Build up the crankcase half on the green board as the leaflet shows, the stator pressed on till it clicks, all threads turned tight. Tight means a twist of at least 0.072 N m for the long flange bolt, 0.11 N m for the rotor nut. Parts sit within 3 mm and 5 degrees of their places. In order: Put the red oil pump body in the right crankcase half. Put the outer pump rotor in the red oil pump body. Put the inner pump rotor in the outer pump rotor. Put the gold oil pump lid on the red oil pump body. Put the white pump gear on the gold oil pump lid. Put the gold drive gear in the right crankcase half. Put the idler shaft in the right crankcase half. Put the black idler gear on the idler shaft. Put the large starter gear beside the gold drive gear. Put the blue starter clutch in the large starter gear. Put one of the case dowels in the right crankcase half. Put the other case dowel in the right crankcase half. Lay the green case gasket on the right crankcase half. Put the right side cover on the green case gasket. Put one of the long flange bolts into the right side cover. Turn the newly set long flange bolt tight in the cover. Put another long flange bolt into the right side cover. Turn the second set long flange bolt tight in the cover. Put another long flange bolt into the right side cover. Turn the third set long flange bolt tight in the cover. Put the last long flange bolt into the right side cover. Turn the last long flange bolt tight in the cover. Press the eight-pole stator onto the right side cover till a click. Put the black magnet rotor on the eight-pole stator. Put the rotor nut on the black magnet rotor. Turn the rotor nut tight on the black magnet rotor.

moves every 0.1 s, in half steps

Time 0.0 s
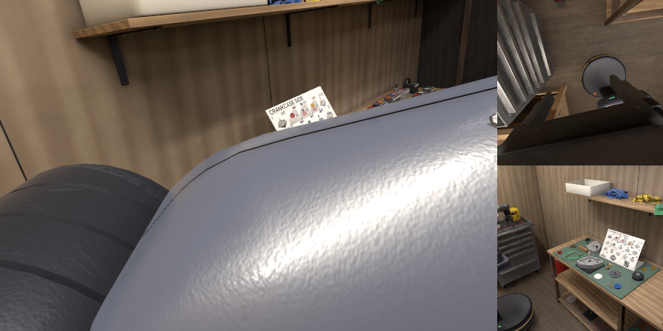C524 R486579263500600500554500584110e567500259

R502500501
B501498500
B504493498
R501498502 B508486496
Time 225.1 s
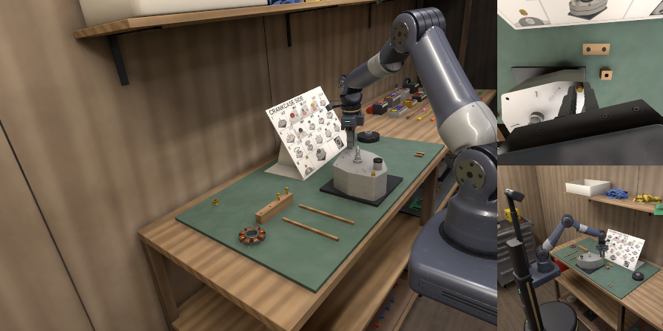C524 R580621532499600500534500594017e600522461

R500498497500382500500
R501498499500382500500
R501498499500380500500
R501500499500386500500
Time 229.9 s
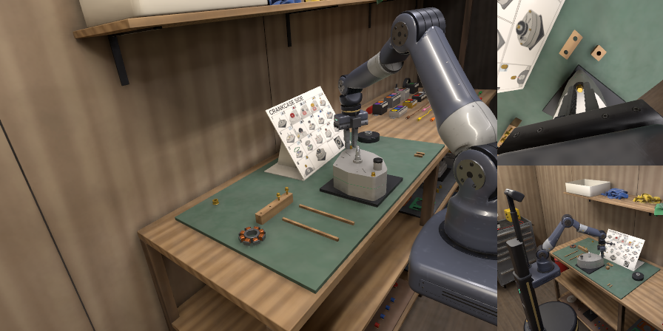C524 R580622532500600500595500533017e600522461

R501500499500382500500
R500498500500380500500
R500498500500382500500
R500498497500384500500
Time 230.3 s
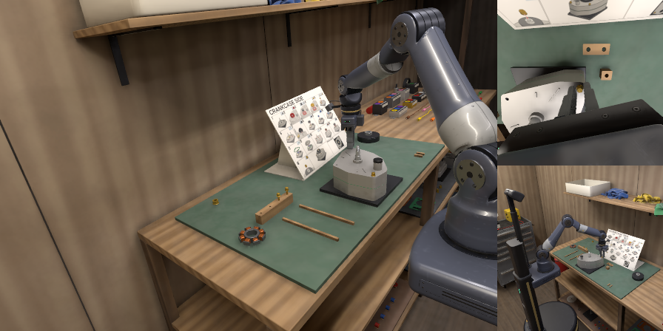C524 R580622532500600500534500594017e600522462

R500498497500382500500
R501498499501380501500
R501500499501380501500
R501500499500388500500
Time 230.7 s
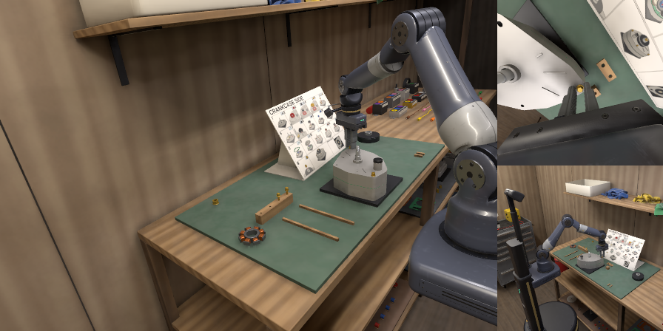C524 R580622532499600500457499590017e600522461

R501498499501416499500
R501498499500448500500
R500498497500476500500
hold
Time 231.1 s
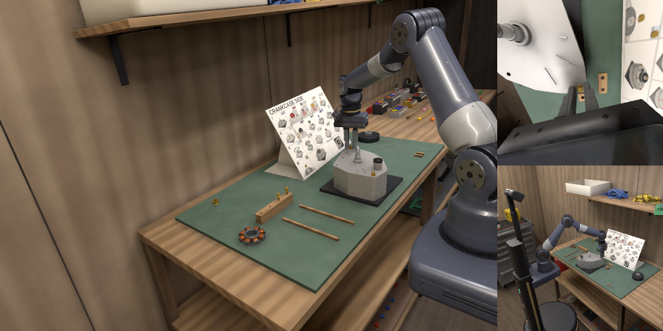C524 R580622532500600500416500554017e600522461

hold
R500498500500500500500
hold
R501500499500502500483
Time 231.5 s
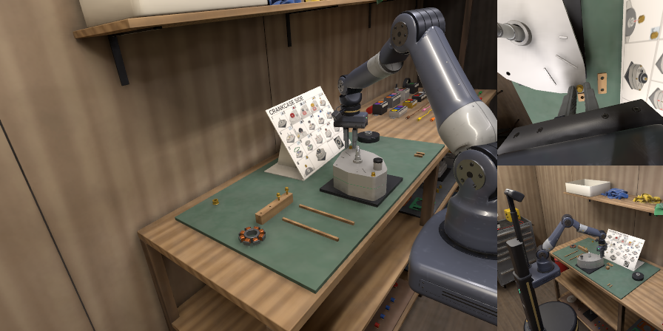C524 R580622532500600500415500553017e600522461

R501500499500516500500
R501498499500536500500
R501498499500568500500
R501498499500596500500
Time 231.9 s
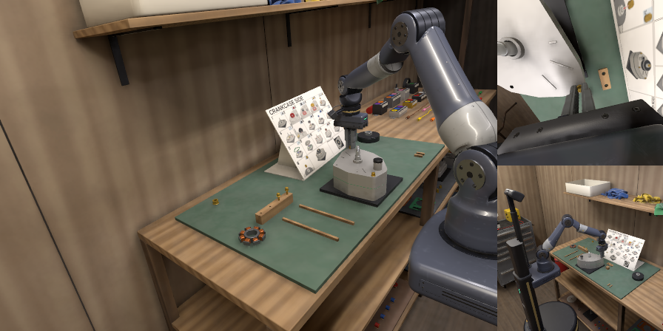C524 R580622532500600500428500569009e600522461

R501498499500608500500
R501498499500612500500
R501498499500612500500
R501498499500612500500
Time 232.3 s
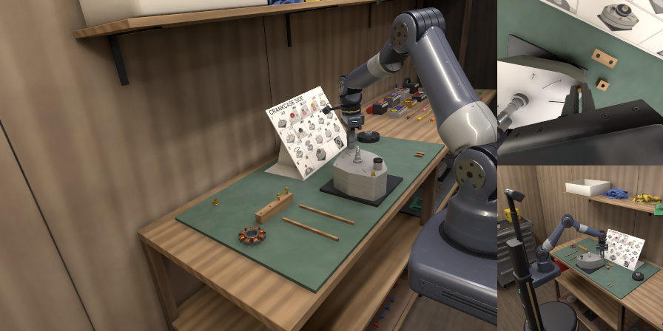C524 R580622532500600500501500600009e600522461

R501498499500608500500
R501498499500612500500
R501498499500610500500
R501498499500612500500
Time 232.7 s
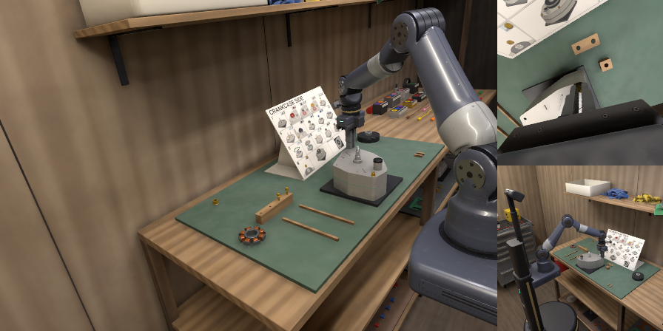C524 R580622532499600500582500558009e600522461

R501498499500612500500
R501498499500612500500
R501498499500610500500
R501498499500610500500
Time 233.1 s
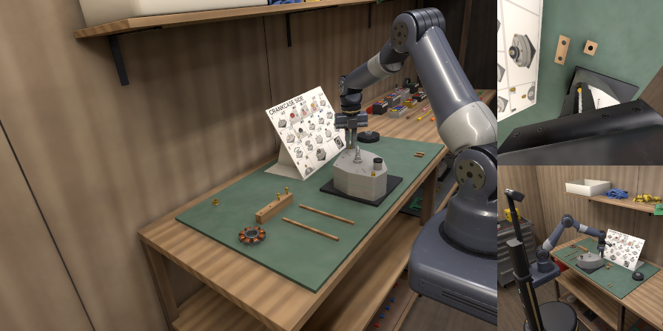C524 R580622532499600500598501478009e600522461

R501498499500612500500
R501498499500610500500
R501498499500610500500
R501498499500606500500
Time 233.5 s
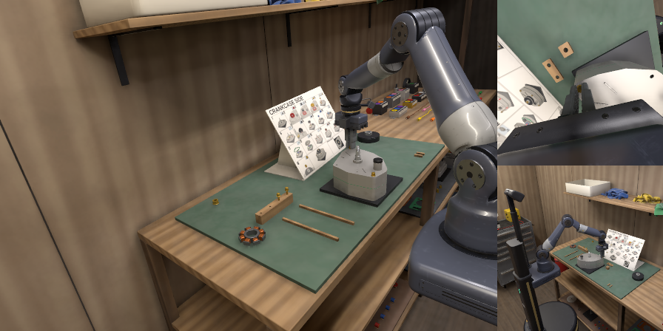C524 R580622532499600500549501413009e600522461

R501498499500582500500
R501498499500552500500
R500498497500528500500
hold
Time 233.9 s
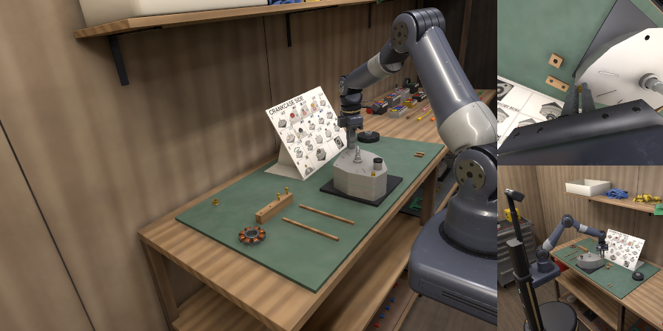C524 R580622532500600500508500400009e600522461

hold
hold
hold
R501498499500500500510
R501498499500500500509
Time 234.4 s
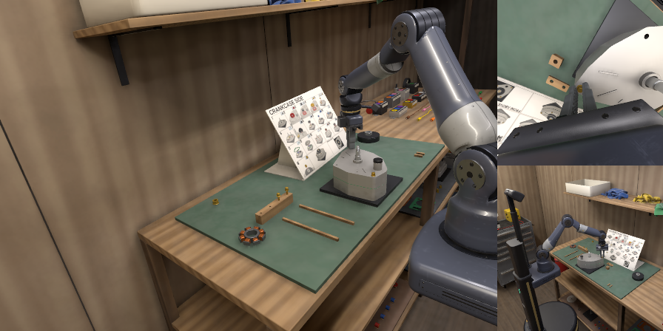C524 R580622532500600500507500400012e600522461

hold
hold
R497486497500500500513
R493464493
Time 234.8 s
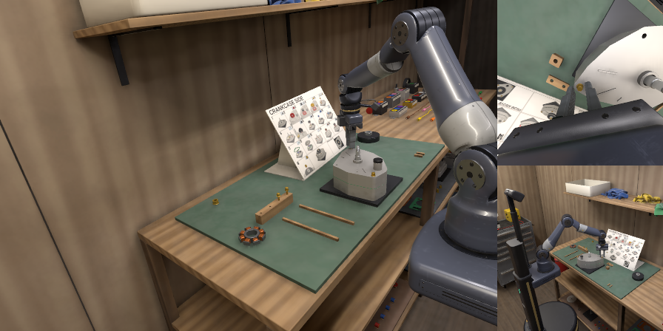C524 R579620531500600500507500400026e600521461

R471460477500498500500
R440476455500494500500
R414490435500492500500
R401496428500490500500
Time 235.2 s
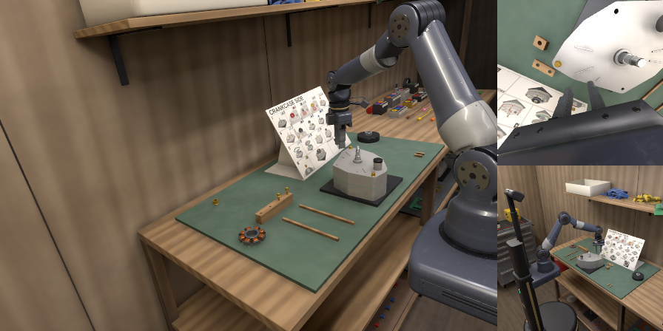C524 R565615521500600500511500401030e596517454

R396498425500490500500
R397500423500490500500
R400500423499490501500
R397500423500490503500
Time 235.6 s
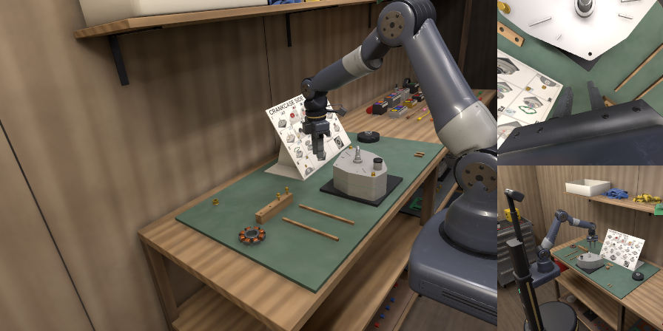C524 R542615504500600500519500402030e586515446

R399500425501490501500
R397500423500490500500
R400502426499492501500
R403506429499492501500
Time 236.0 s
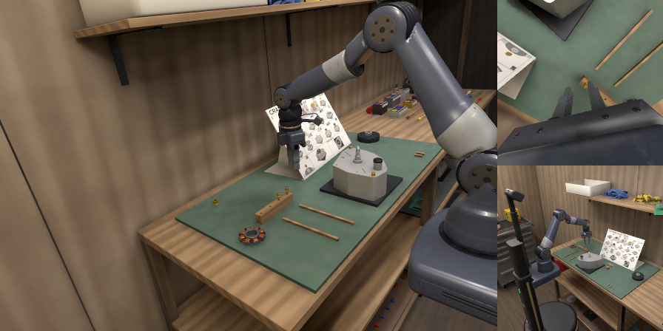C524 R520616488500600501526501403030e576516440

R416514438499492501500
R440528455499494501500
R463536471499496501500
R481540485
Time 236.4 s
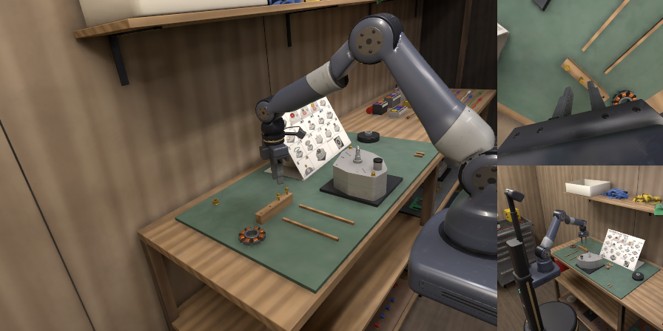C524 R507623479500600500530500405030e567521437

R495532494
R501514499
R503502500501500501500
hold
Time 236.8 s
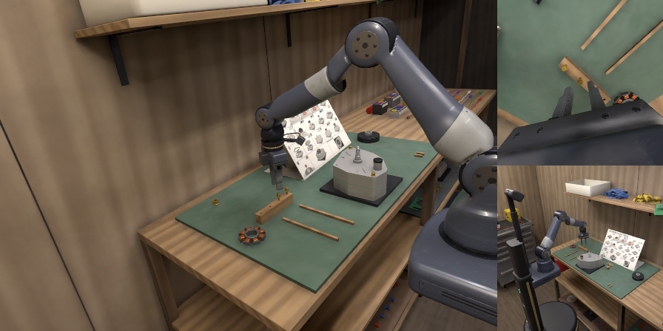C524 R507626479499600500530500405030e565522438

hold
R501516499
R503534497500502500500
R501536499
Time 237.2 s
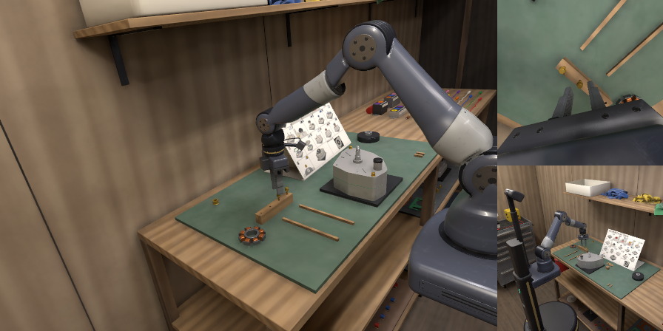C524 R507631478500600500529500404030e564524439

R503526500
R503514500
hold
hold
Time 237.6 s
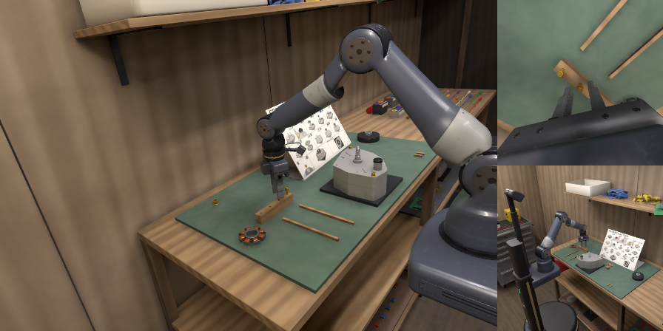C524 R507634478499600500529500404030e563525440

R503498500500500500470
hold
hold
R501498499
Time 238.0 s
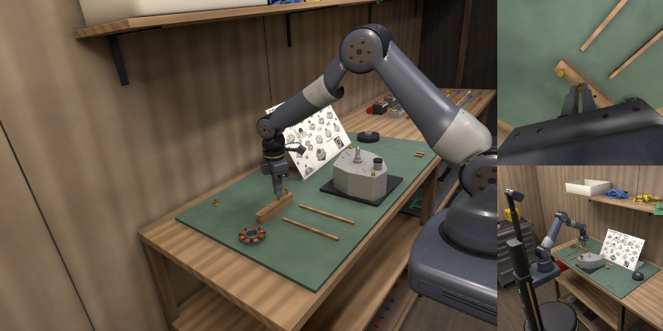C524 R507634478500600500529500404009e563525440

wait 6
R503498500
hold
hold
hold
R503474500
R504448499
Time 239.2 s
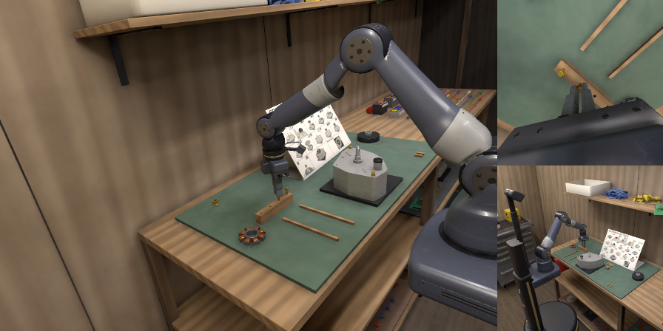C524 R507632478500600500529500404009e564525439

R504434499500496500500
R507432502500488500500
R515438505500468500500
R524448508500446500500
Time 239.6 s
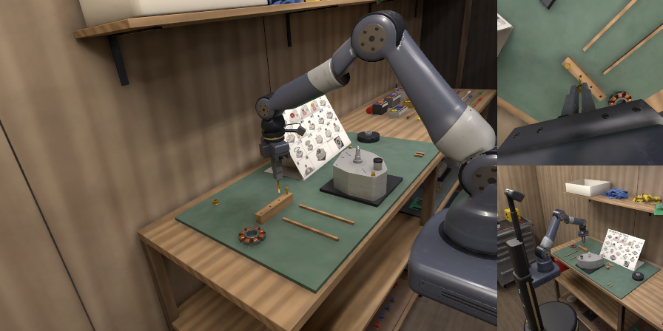C524 R509618479499600500541501409009e569519436

R529466511500432500500
R531480513500426500500
R532488511500428500500
R531492510500426500500
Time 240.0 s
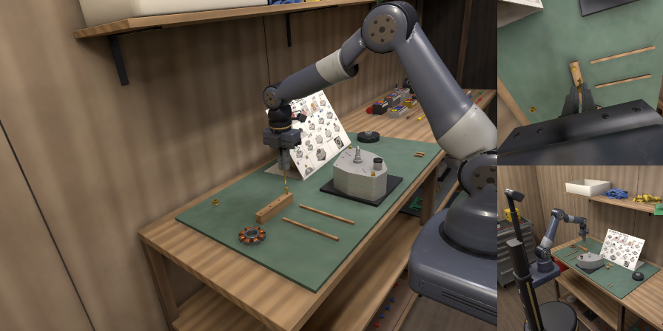C524 R515612481499600500581501442009e574515435

R531492513500426500500
R531492513501426499500
R531494510501428499500
R531492510500428500500
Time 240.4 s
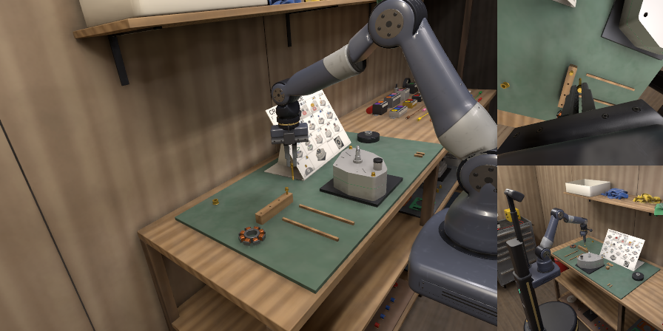C524 R520611484499600501599501487009e578513435

R532492511499426499500
R531494513499428499500
R529492511500426500500
R531492510500426500500
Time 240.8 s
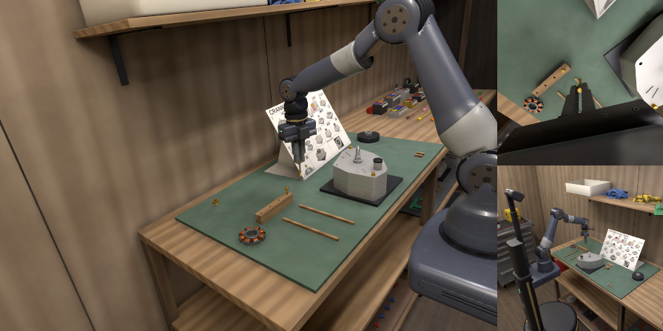C524 R527610487499600500588500548009e581512436

R532492511500428500500
R529494511500428500500
R529492511501426499500
R529492511501426499500
